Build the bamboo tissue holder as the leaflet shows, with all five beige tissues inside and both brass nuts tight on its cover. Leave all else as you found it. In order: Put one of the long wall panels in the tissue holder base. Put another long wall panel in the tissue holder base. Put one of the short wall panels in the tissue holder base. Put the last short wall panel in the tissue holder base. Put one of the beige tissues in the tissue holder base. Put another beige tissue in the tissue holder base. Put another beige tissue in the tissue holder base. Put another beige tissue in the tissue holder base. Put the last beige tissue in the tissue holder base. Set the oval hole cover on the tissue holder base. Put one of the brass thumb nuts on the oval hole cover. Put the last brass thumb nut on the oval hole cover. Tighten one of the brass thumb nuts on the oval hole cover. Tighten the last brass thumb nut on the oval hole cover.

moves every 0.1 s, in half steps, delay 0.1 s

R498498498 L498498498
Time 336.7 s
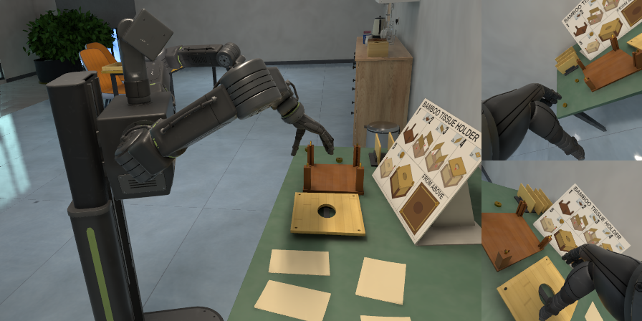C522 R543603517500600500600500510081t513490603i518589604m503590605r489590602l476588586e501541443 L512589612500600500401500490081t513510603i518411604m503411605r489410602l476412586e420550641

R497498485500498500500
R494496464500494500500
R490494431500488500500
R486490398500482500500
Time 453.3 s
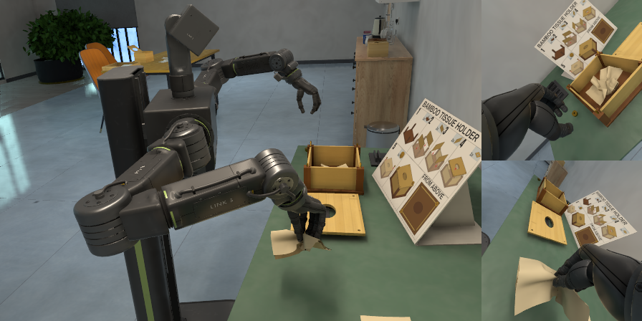C522 R526616438500600500571501570000t512533606i516543606m503541606r490538602l477540592e442583400 L555597605500600499407500537020t512477604i518445606m503444606r489444602l477442592e472567654

R577470625500510498500
R577468629502510498500
R577466629502510498500
R576466631502510498500
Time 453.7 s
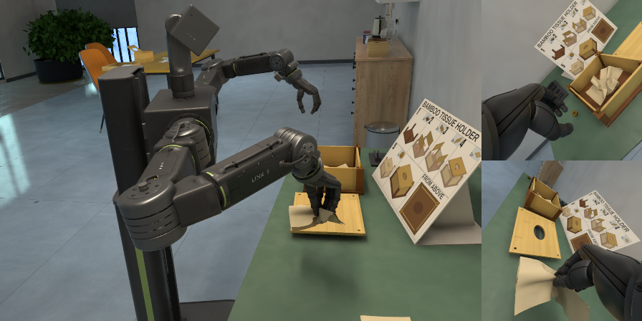C522 R537612454499600499575501567000t512533606i516543606m503541606r490538602l477540592e458579397 L555597605500600499407500537020t512477604i518445606m503444606r489444602l477442592e472567654

R576468633500512498500
R574472635501512496500
R569476638501512496500e666472558
R564480641503512496500e658468573
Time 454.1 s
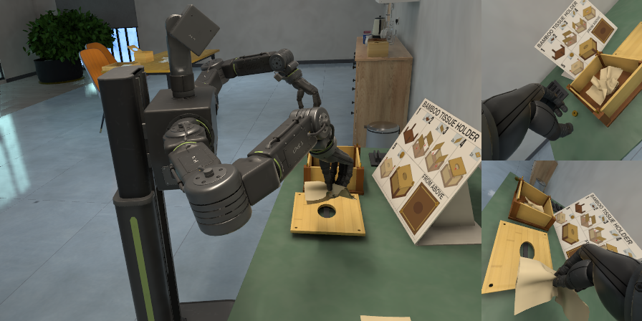C522 R549607475499600499578501562000t512533606i516543606m503541606r490538602l477540592e484576400 L555597605500600499407500537020t512477604i518445606m503444606r489444602l477442592e472567654

R558484644502512498500
R549490647500512498500
R543496648500512498500
R536502651500510498500
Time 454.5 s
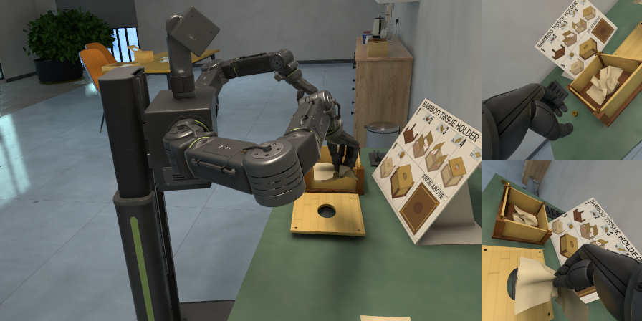C522 R558605497499600500582501557000t512533606i516543606m503541606r490538602l477540592e508571412 L555597605500600499407500537020t512477604i518445606m503444606r489444602l477442592e472567654

R530506652502510498500e605468628
R526512653502510498500e592460636
R522514652501512496500e578458642
R520514652501512496500e565454650
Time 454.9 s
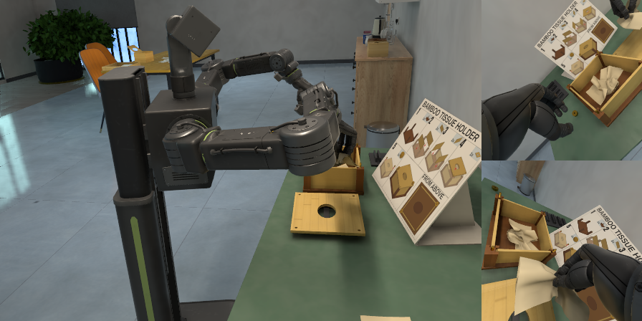C522 R563606521499600500585501553000t512533606i516543606m503541606r490538602l477540592e526567431 L555597605500600499407500537020t512477604i518445606m503444606r489444602l477442592e472567654

R520514652500512498500e552462651
R520514650500512498500e541476656
R521516646500512498500e532494652
R518512627e521504634
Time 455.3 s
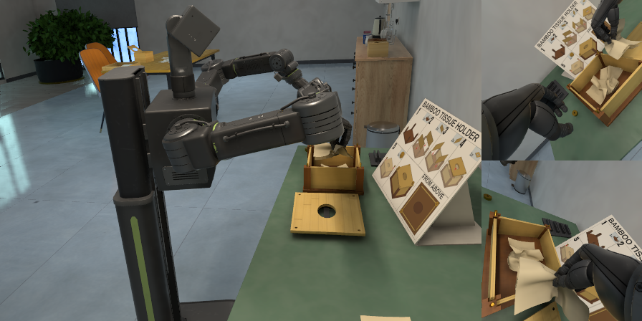C522 R566609545499600499588501547000t512533606i516543606m503541606r490538602l477540592e535561455 L555597605500600499407500537020t512477604i518445606m503444606r489444602l477442592e472567654

R512510602503508496500e512508606
R507506564
hold
hold
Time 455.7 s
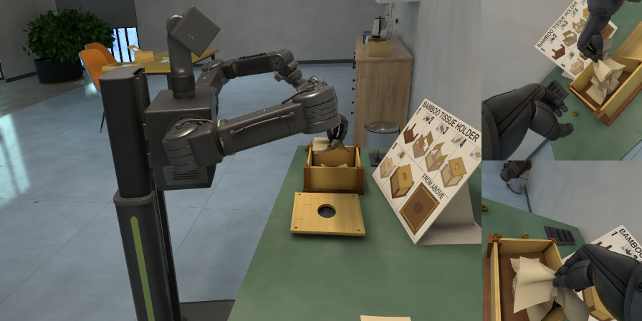C522 R568610560500600500590500544000t512533606i516543606m503541606r490538602l477540592e537561473 L555597605500600499407500537020t512477604i518445606m503444606r489444602l477442592e472567654

hold
hold
hold
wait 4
R499518496
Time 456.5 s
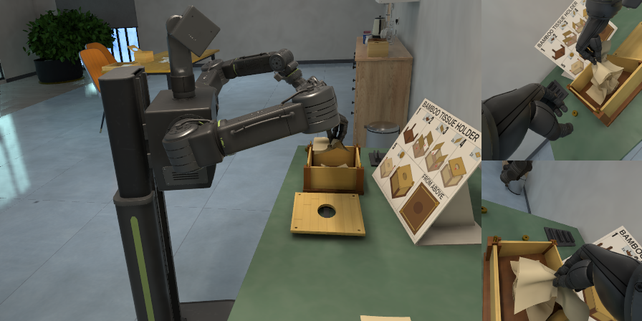C522 R568611561500600500590500543000t512533606i516543606m503541606r490538602l477540592e538561475 L555597605500600499407500537020t512477604i518445606m503444606r489444602l477442592e472567654

R497540495
R496572497
R496596497500500500500
R496614497e509556508
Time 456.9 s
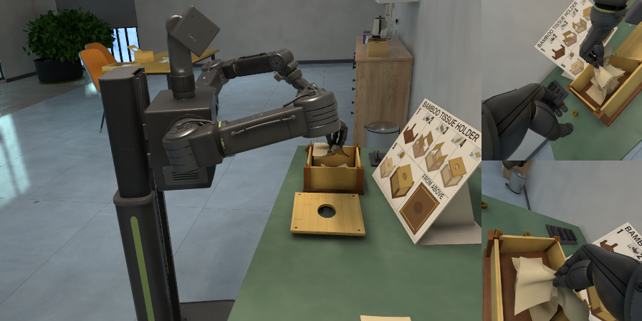C522 R568617561500600500590500543000t512533606i516543606m503541606r490538602l477540592e538564474 L555597605500600499407500537020t512477604i518445606m503444606r489444602l477442592e472567654

R496618497
R494604497
R496584497
R496554497t502518493i501493497m500498497r499505501l499504500
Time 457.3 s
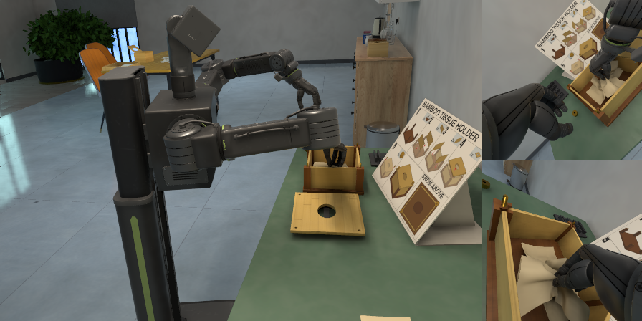C522 R568635561500600500590500544000t512533606i516543606m503541606r490538602l477540592e539573476 L555597605500600499407500537020t512477604i518445606m503444606r489444602l477442592e472567654

Rt501501498i501505500m500510500r499510501l498514501
Rt501489499i501513500m500514500r499516500l500517500
Rt501487499i500516500m500513500r500512500
Ri501515499m500509499r501507499
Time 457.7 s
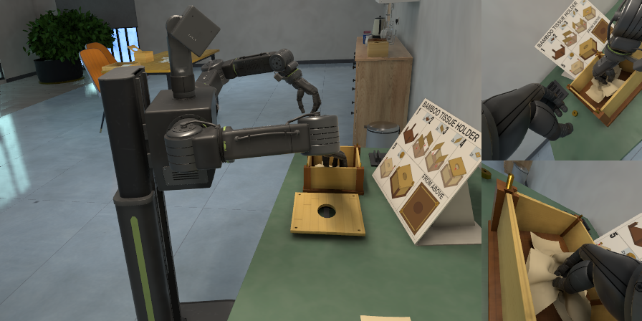C522 R568640561500600500590500544008t513529605i517549607m503551606r489550603l476554593e540577476 L555597605500600499407500537020t512477604i518445606m503444606r489444602l477442592e472567654

Ri500506499r501506500l501504499
Rt500499500
Rr500503500
Ri500499500
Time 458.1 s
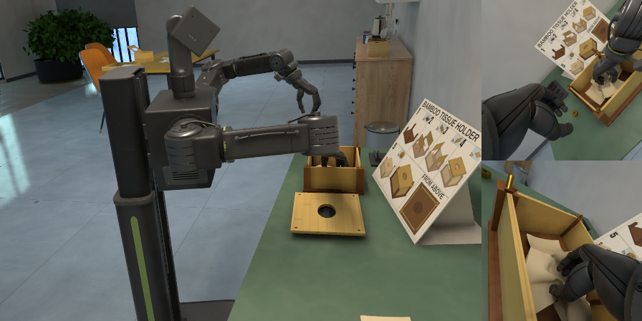C522 R568640561500600500590500543025t513521605i517558605m503557605r490558602l477559591e540577476 L555597605500600499407500537020t512477604i518445606m503444606r489444602l477442592e472567654

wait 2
R498476498t500495500i500505500m500506500r500505500l500505500
R498448498t500493500i500507500m500507500r500507500l500507500
R498410498e497450495
R497384491e493432484
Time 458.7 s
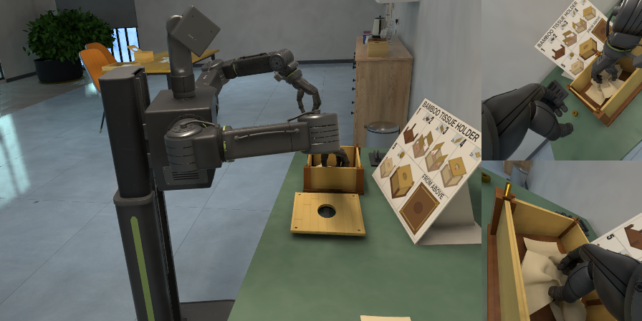C522 R568636561500600500590500543034t513516605i517563605m503563605r490563602l477565591e540576476 L555597605500600499407500537020t512477604i518445606m503444606r489444602l477442592e472567654

R491388462500504500500
R481408425500506500500
R473442390500510500500e482454397
R469468367500510502500e472450383
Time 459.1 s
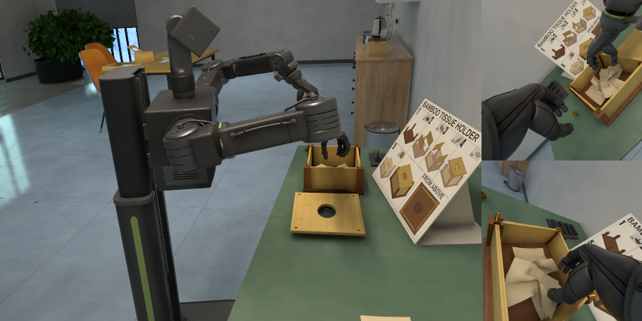C522 R567620554501600501591499542038t513514605i517565605m503564605r490565602l477567591e539566471 L555597605500600499407500537020t512477604i518445606m503444606r489444602l477442592e472567654

R467486354498512502500e463458376
R466494350498514502500e456472372
R468500348498514502500e448490369
R470502346500514502500e438500369
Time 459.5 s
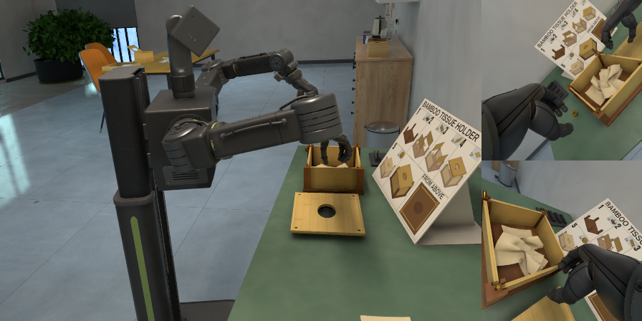C522 R562617533501600500593499536038t513514605i517565605m503564605r490565602l477567591e534560451 L555597605500600499407500537020t512477604i518445606m503444606r489444602l477442592e472567654

R473504345500514502500e426508365
R475508345500514502500e417516372
R479510346498514502500
R482514347498514502500
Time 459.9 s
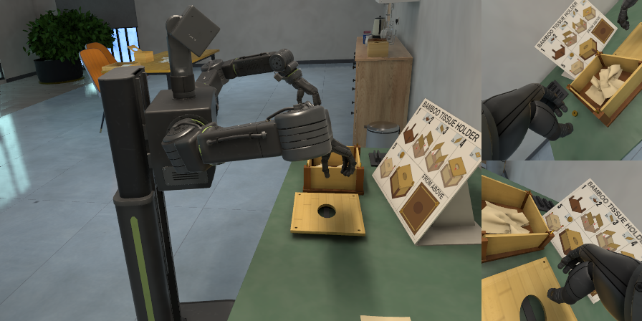C522 R559618509501600501596499529038t513514605i517565605m503564605r490565602l477567591e523560430 L555597605500600499407500537020t512477604i518445606m503444606r489444602l477442592e472567654

R487516345498514502500
R489518346500512502500
R491518346500512502500
R493518346500514502500
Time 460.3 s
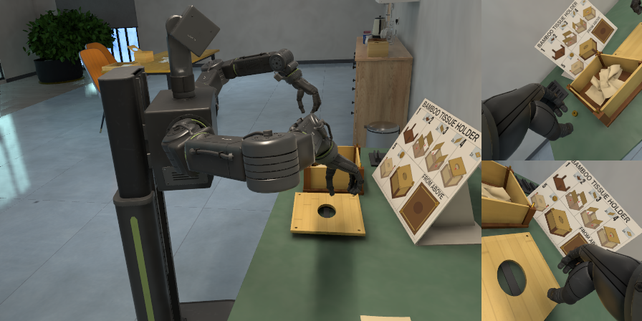C522 R558620485500600500598500522038t513514605i517565605m503564605r490565602l477567591e507566412 L555597605500600499407500537020t512477604i518445606m503444606r489444602l477442592e472567654

R495520347498514500500
R497520347498514500500
R497520347498514500500
R495520347498514500500
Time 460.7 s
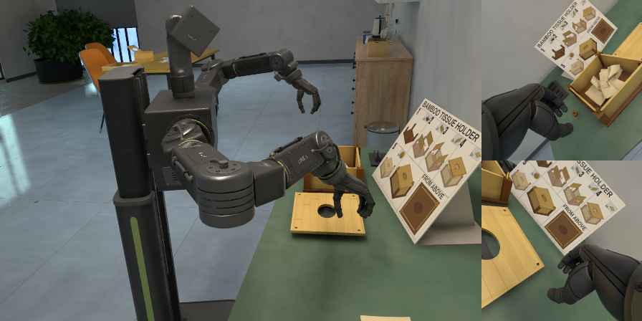C522 R557623462500600500599500515038t513514605i517565605m503564605r490565602l477567591e487574401 L555597605500600499407500537020t512477604i518445606m503444606r489444602l477442592e472567654

R495518347500514500500
R495518347500514500500
R497518347498514500500
R497518347498514500500
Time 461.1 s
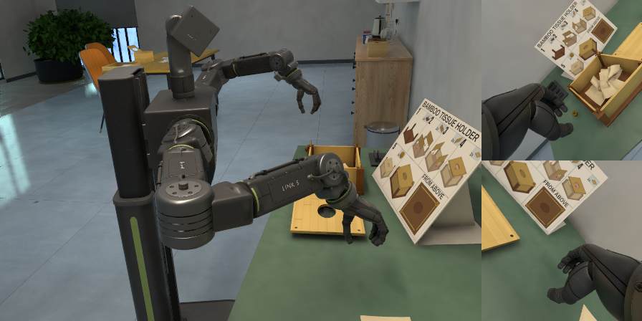C522 R557626438500600501600500508038t513514605i517565605m503564605r490565602l477567591e471580397 L555597605500600499407500537020t512477604i518445606m503444606r489444602l477442592e472567654

R494520349498514500500e449518501
R494518349498514500500e461520503
R494518349498514500500
R496518351500514500500
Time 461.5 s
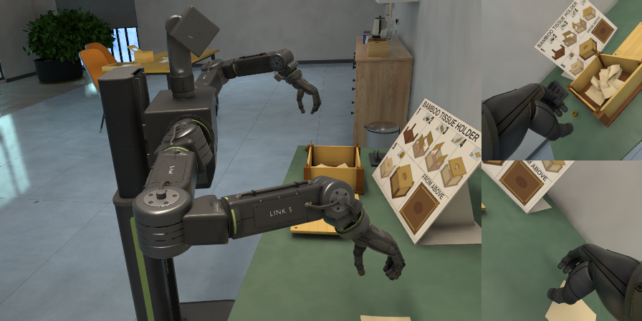C522 R557629414500600500600500501038t513514605i517565605m503564605r490565602l477567591e462583397 L555597605500600499407500537020t512477604i518445606m503444606r489444602l477442592e472567654

R497526357500512500500
R496534373498512500500
R498542410
R497542449
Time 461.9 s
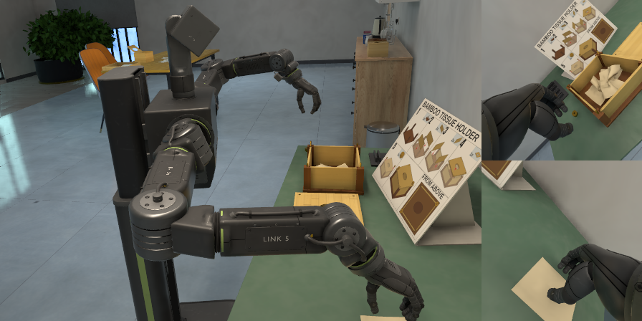C522 R557635391500600501600500494038t513514605i517565605m503564605r490565602l477567591e460584397 L555597605500600499407500537020t512477604i518445606m503444606r489444602l477442592e472567654

R500532480
hold
R498506500
hold
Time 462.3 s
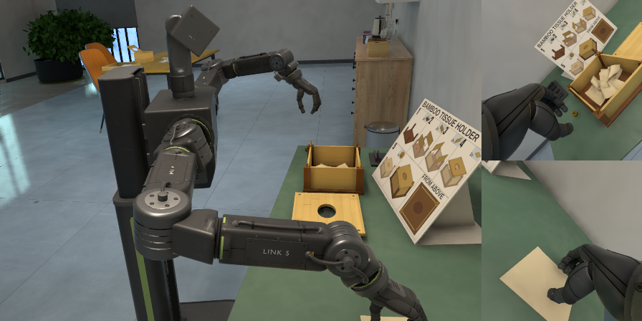C522 R557639388500600500600500493038t513514605i517565605m503564605r490565602l477567591e461584397 L555597605500600499407500537020t512477604i518445606m503444606r489444602l477442592e472567654

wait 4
R500498502
R499498504
hold
hold
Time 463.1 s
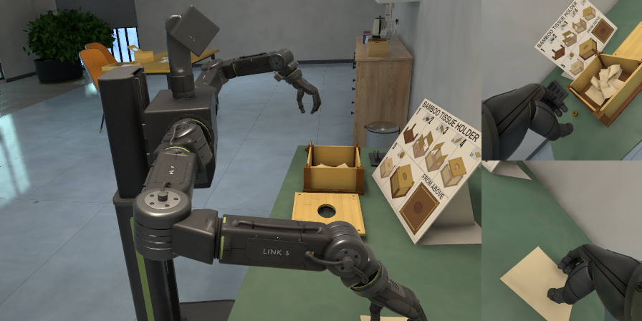C522 R557639389500600500600500493038t513514605i517565605m503564605r490565602l477567591e461584397 L555597605500600499407500537020t512477604i518445606m503444606r489444602l477442592e472567654

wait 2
R498506500
R498512500
R498524500
R498532502
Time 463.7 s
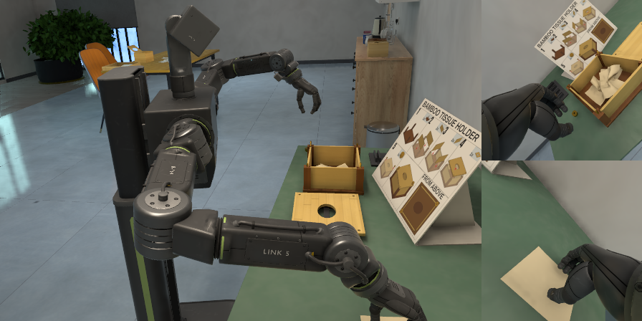C522 R557640388500600500600500493038t513514605i517565605m503564605r490565602l477567591e461584397 L555597605500600499407500537020t512477604i518445606m503444606r489444602l477442592e472567654

R498532502
R498526502
hold
R498508502
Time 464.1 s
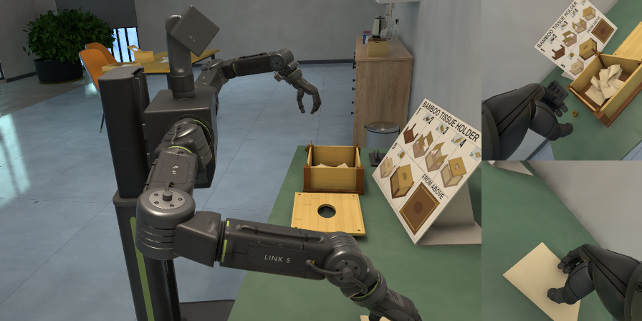C522 R557645389500600500600500493038t513514605i517565605m503564605r490565602l477567591e462584397 L555597605500600499407500537020t512477604i518445606m503444606r489444602l477442592e472567654

hold
Rt500504500i500497500m500498500r500497500l500496500
Rt500506500i500495500m500495500r500495500l500494500
Rt500506500r500495500l500494500
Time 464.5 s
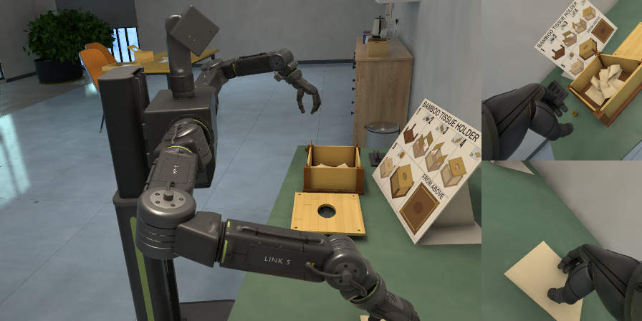C522 R557645389500600500600500493036t513515605i517564605m503563605r490564602l477565591e462584397 L555597605500600499407500537020t512477604i518445606m503444606r489444602l477442592e472567654

Rt500506500i500495500m500495500r500495500l500494500
Rt500505500i500495500m500495500r500495500l500495500
Rt500505500i500495500r500495500l500495500
Rt500505500i500495500m500495500r500495500l500495500
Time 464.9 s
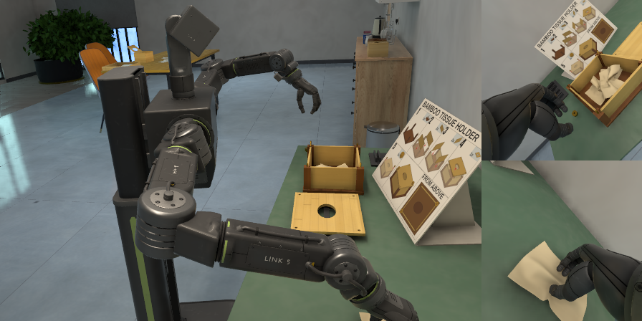C522 R557645389500600500600500493024t512521605i517558605m503557605r490557602l477557591e462584397 L555597605500600499407500537020t512477604i518445606m503444606r489444602l477442592e472567654

Rt500505500i500495500m500495500r500495500l500495500
Rt500506500i500495500m500495500r500495500l500495500
Rt500506499i500495500m500495500r500495500l500495500
Rt500507499i500495500m500495500r500495500l500495500
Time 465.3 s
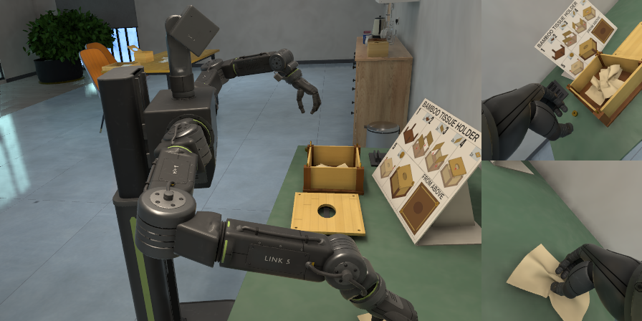C522 R557645389500600500600500493013t512526605i517552605m503551605r490551602l477551591e462584397 L555597605500600499407500537020t512477604i518445606m503444606r489444602l477442592e472567654

Rt500506500i500494500m500495500r500495500l500495500
Ri500494500m500495500r500495500l500495500
Rt500504500i500494500m500495500r500494500l501495500
Rt500506500i500494499m500495500r500494500l501495500
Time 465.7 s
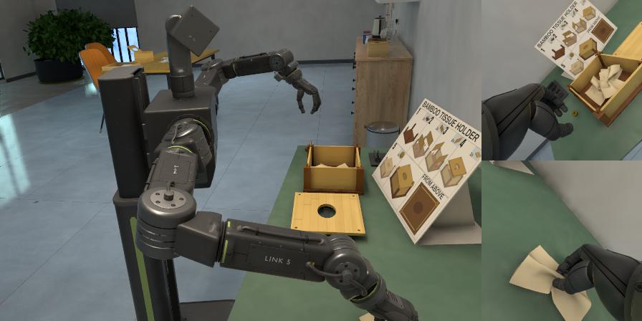C522 R557645389500600500600500493001t512532605i517545606m503545605r490545602l476545592e462584397 L555597605500600499407500537020t512477604i518445606m503444606r489444602l477442592e472567654

Rt500506500i500494498m500495500r500494500l501496500
Rt500507499i500494498m500495500l500497500
Rt501509497m501498499
Rt502517493i499490496m501496497
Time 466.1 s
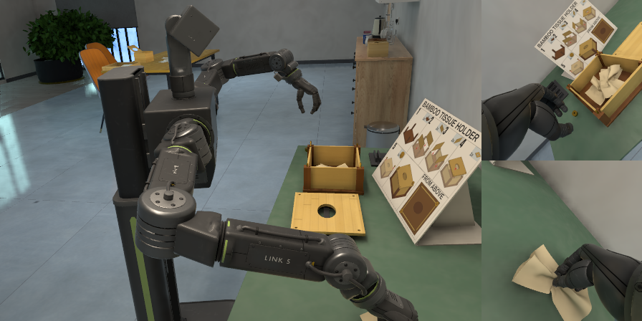C522 R557645389500600500600500493000t512533606i518543606m503542606r490538603l477540592e462583397 L555597605500600499407500537020t512477604i518445606m503444606r489444602l477442592e472567654

Rt503525489i498486494m501494496
R498500500t503526489
R498482500
R500458500m501493496
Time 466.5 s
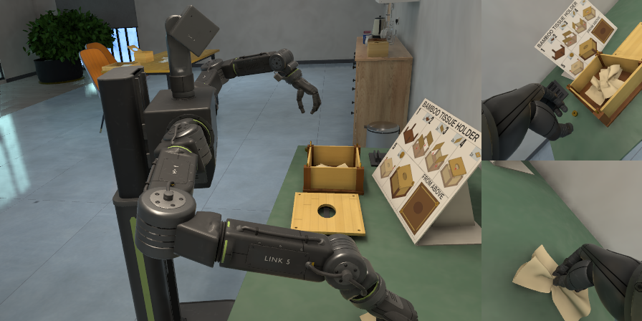C522 R557645389500600500600500493000t512535605i520542606m503542606r490538603l477540592e462584397 L555597605500600499407500537020t512477604i518445606m503444606r489444602l477442592e472567654

R500424500
R499396504m500492496e487504502
R499382518e492504501
R500384535
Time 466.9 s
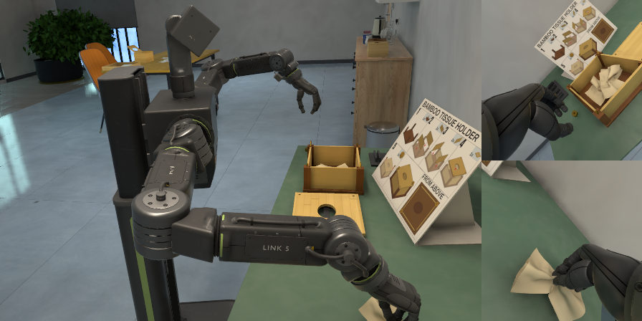C522 R557634389500600500600500493000t513535605i520542606m503542606r490538603l477540592e461584397 L555597605500600499407500537020t512477604i518445606m503444606r489444602l477442592e472567654

R502404547
R501430549i496486494
R501458539
hold
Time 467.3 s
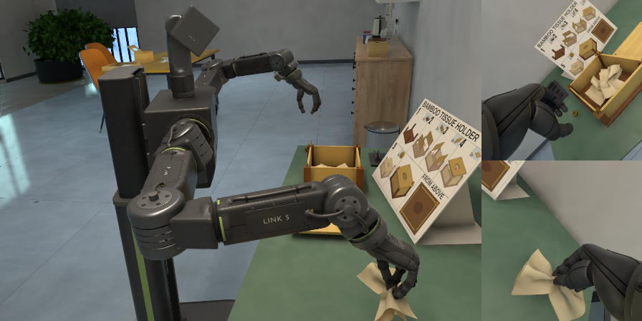C522 R558620395500600500600500493000t512536605i520542606m502542605r490538603l477540592e460584397 L555597605500600499407500537020t512477604i518445606m503444606r489444602l477442592e472567654

hold
hold
hold
hold
